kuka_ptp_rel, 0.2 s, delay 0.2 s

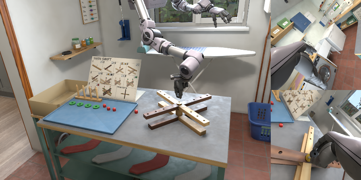R joints 27 17 52 38 -110 -141, 412 -376 152, 0 0 -100, -67 74 0, 22, tips 15 27 124, 22 65 125, 5 63 126, -12 43 56, -28 40 51. L joints -32 61 139 13 -36 27, 419 318 436, 42 2 -91, -80 47 -36, 96, tips 15 12 123, 26 -105 124, 5 -106 125, -16 -106 122, -40 -102 103. Torso joints 730. Base. Camera 886 -1393 691, -56 72 -41, 81 58 -7

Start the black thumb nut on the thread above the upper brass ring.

R: PTP_REL {A1 2.61, A2 -0.42, A3 -6.37, A4 -1.32, A5 2.73, A6 -2.35}
R: GRIP(7.5)
L: PTP_REL {A1 0.28, A2 -0.39, A3 0.06, A4 0.47, A5 -0.28, A6 -0.66}
